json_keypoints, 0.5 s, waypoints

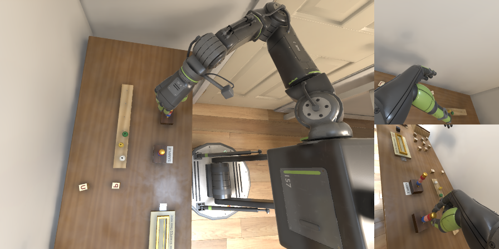R 405 -284 106, 1 0 -100, 77 64 0, 3, tips 11 34 125, 19 59 126, 7 45 70, -9 41 62, -22 41 56. L 591 108 259, -1 -95 -30, -97 -7 24, 96, tips 15 12 123, 21 -106 124, 4 -106 125, -13 -107 122, -28 -104 102. Camera 480 -100 662, -22 -22 -95, -98 5 21
{"right": {"points": [404.2, -283.4, 226.4, 396.2, -291.1, 106.4, 414.0, -276.2, 106.5], "thumb": [11.1, 33.6, 124.8], "index": [19.1, 58.6, 126.4], "middle": [6.6, 45.0, 69.8], "ring": [-9.4, 40.9, 62.4], "little": [-21.7, 40.8, 55.7]}, "left": {"points": [592.1, 222.9, 294.6, 535.1, 104.4, 272.4, 647.5, 112.3, 245.0], "thumb": [15.0, 12.0, 123.1], "index": [21.1, -105.6, 124.2], "middle": [4.0, -106.2, 125.3], "ring": [-12.6, -106.9, 121.5], "little": [-28.1, -104.4, 102.2]}}

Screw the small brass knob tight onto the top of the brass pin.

{"right": {"points": [404.4, -283.3, 226.8, 394.0, -293.1, 106.7, 416.6, -274.1, 106.9], "thumb": [16.5, 27.7, 124.6], "index": [15.3, 63.0, 126.4], "middle": [6.6, 44.9, 69.8], "ring": [-9.4, 40.9, 62.5], "little": [-21.5, 40.8, 55.8]}, "left": {"points": [592.1, 223.0, 294.5, 535.1, 104.6, 272.3, 647.6, 112.4, 245.1]}}
